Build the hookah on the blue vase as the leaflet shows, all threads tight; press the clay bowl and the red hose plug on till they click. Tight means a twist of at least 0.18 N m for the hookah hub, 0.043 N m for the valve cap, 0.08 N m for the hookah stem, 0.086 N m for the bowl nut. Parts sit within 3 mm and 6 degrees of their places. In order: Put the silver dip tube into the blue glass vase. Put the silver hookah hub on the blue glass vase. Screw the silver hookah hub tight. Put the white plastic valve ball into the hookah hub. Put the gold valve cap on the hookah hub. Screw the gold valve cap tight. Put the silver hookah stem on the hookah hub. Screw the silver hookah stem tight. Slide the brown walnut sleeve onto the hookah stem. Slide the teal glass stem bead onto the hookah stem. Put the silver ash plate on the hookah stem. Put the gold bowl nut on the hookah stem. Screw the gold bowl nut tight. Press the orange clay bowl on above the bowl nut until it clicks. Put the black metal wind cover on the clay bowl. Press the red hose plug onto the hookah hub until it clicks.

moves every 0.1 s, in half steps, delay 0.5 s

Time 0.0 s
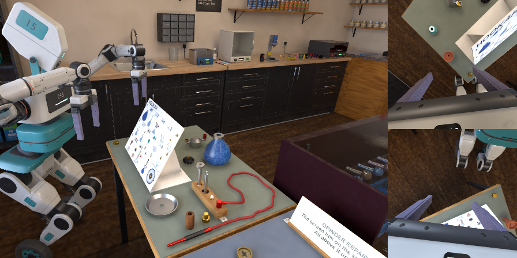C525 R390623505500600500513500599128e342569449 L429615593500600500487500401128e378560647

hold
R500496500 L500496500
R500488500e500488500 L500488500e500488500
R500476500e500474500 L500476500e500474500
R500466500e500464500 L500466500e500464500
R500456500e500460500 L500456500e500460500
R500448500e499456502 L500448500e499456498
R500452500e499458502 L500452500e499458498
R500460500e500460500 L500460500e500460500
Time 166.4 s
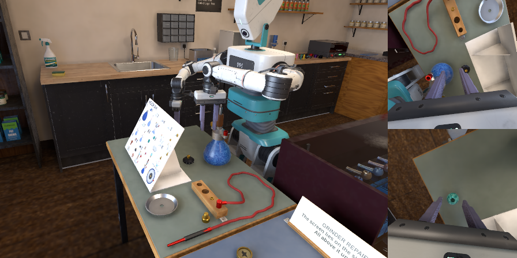C525 R479661608501600500496500400064e495587681 L519620516500600500402500480044e568553459

hold
R500500500500500500475
hold
hold
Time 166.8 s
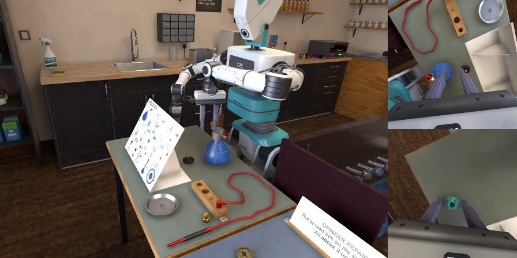C525 R479669608501600500496500400064e496590680 L519620516500600500402500480044e568553459

hold
hold
hold
hold
hold
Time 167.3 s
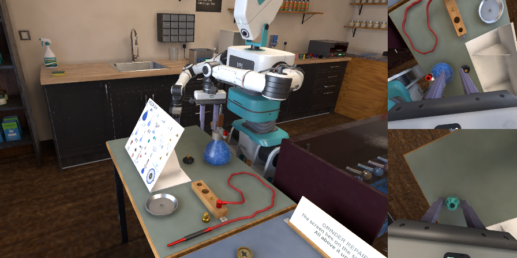C525 R479670608500600500496500400050e496590680 L519620516500600500402500480044e568553459

R500484500 L489500495
R503468497 L474500488
R510452488500496500500 L458502481
R517438478500490500500 L447502475
R526426464500484500500 L444500472
R534420456500480500500 L446500473
R538418451501478498500 L458500479
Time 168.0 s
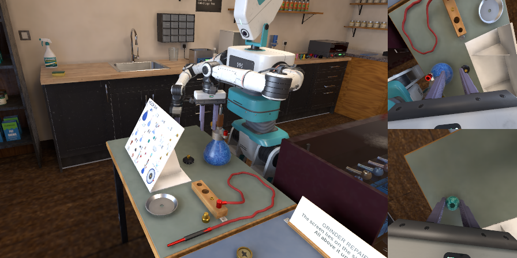C525 R479669608500600500496500400044e496590680 L518620515500600500402500480044e568553459

R539420449501478498500 L472500487
R539420447500478500500e461482436 L487500494
R542420446500478500500e456456432
R542420444501478498500e455432428
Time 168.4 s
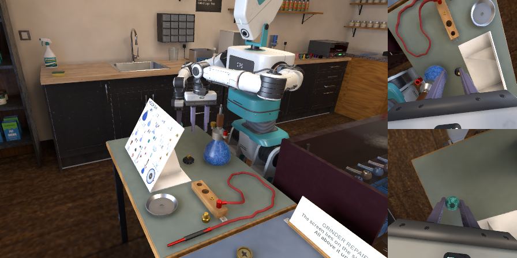C525 R483656603500600500503500400044e493587677 L508620510501600500402501480044e564554461

R542422444501476498500e461418428
R542424444498476499500e472414427
R545428443498478499500e479416425 Le500494500
R548430439499478498500e491424420 Le500494500
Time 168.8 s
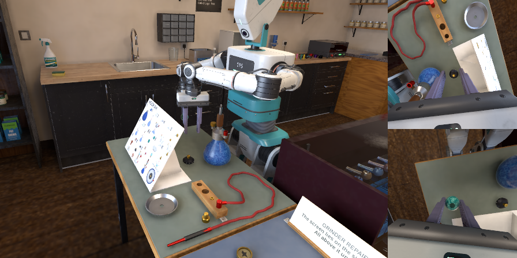C525 R491638592500600500520500402044e485585665 L501620507501600500402501480044e562554463

R549434435499476498500e500422418
R550438434500476500500e507428414
R553442430500478500500e515442409
R556448427498478499500
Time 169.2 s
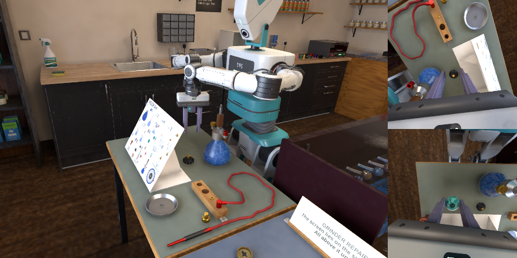C525 R501620579500600500537500407044e477568649 L501620507500600500402500480044e562555463

R556452425498478499500
R556456425498478499500e537448419
R556462427498478499500e543444427
R551472434498480499500
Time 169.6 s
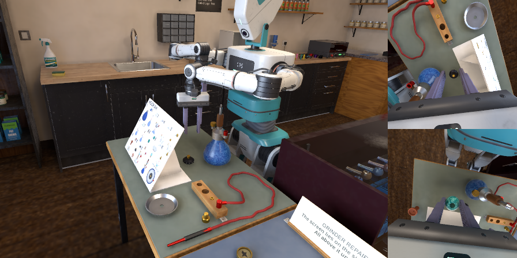C525 R512605565500600501553500415044e476551630 L501620507500600500402500480044e562554463

R542484446498484499500
R526500464498490499500
R512512483498494499500
R504510495
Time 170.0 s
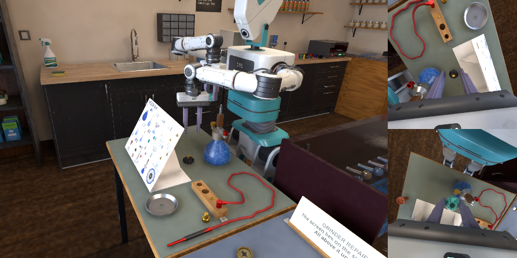C525 R524595549500600501566500425044e483541610 L501620507500600500402500480044e562554463

hold
hold
R502512501
R502524501
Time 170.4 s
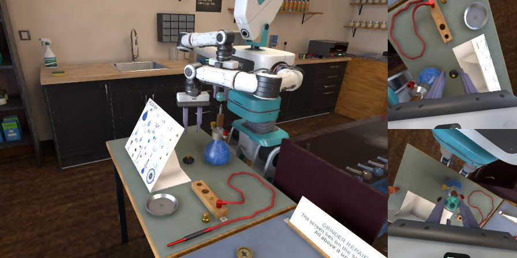C525 R533591537500600501575500434044e490536597 L501620507500600500402500480044e562554463

R502530501
R500536500
R500544500
R500546500
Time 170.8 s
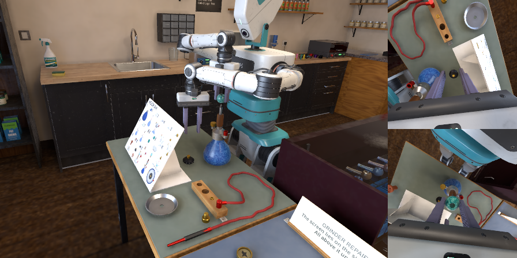C525 R534592537501600500576499435044e490537597 L501620507500600500402500480044e562554463

R499540502
R500526500
R500512500
hold
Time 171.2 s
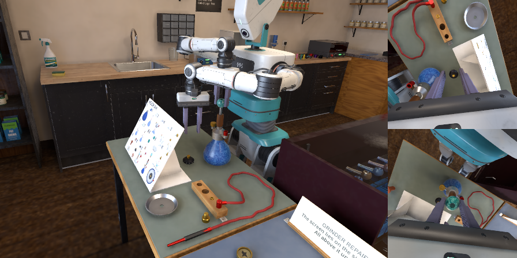C525 R534599537501600500576500435044e489540596 L501620507500600500402500480044e562554463

R500502500
hold
R500502500499500502512
hold
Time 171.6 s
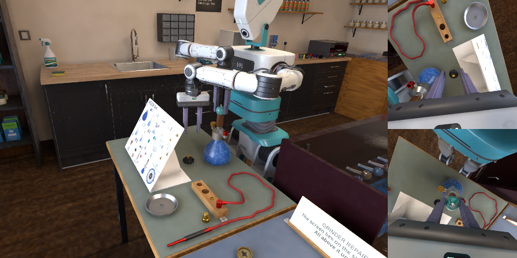C525 R534608537501600500576500435044e488545596 L501620507500600500402500480044e562554463

hold
hold
R500498500 L501498498500498500500
R500486500 L507498485499492502500
R500468500 L512500468499486504500
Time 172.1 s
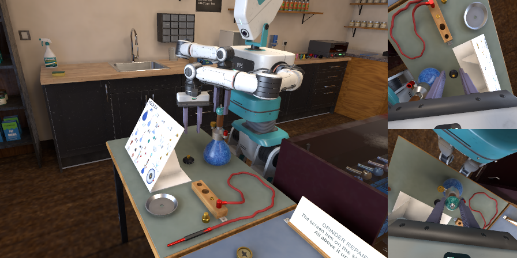C525 R534608537500600500576500435046e488545596 L501620507500600500402500480044e562554463

R500450500 L520500448501476504500
R495436503 L529502427502468507500
R479434508500504500500 L529504411503458511500
R462446516500508500500 L523510398503452511540
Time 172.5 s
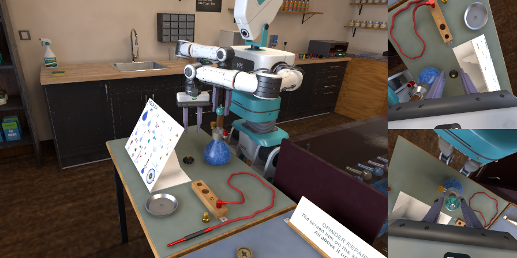C525 R534608537500600500576500435056e488545596 L501620507500600500402500479044e562554463

R437480527501514498500 L505518395505448512540e570506477
R419518534502516501500 L488526396507446512540e550508486
R417548533502518501500 L468534400507448511540
R426564530500518500500 L455542407507448511540
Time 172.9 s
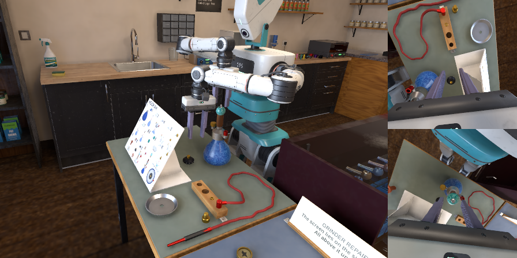C525 R533596537500600499576500435056e489540597 L506620493495600500409496459044e572555457

R437576527500518500500e474538551 L444548416509450513540
R449580522500518500500 L437552426509454513540
R464576514499516502500 L437558439509458511523
R474566511501512502500 L436562455508464509500
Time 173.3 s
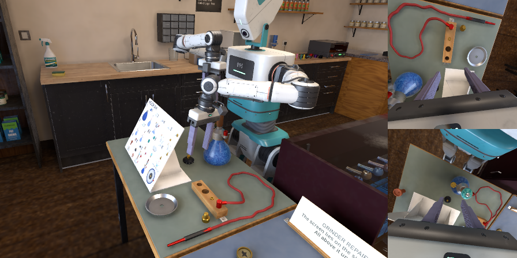C525 R519594543500600500568500427056e484539607 L506625470486599501433491426084e588557451

R483546507502508501500 L438566471506470508500
R493530504500506500500 L440566484506474508500
R498516501 L445566496506478508500
L451560504505482506500
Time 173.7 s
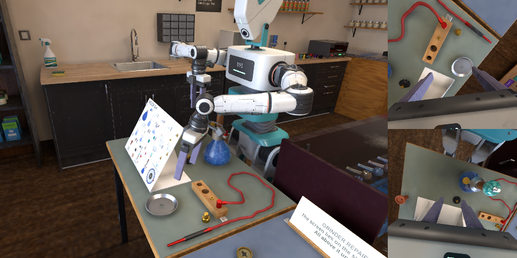C525 R506611549500600500557500418056e478548618 L494636452477597502465493407124e585562452

L463546505503488505500
L473530506501494504500
L486514504
hold
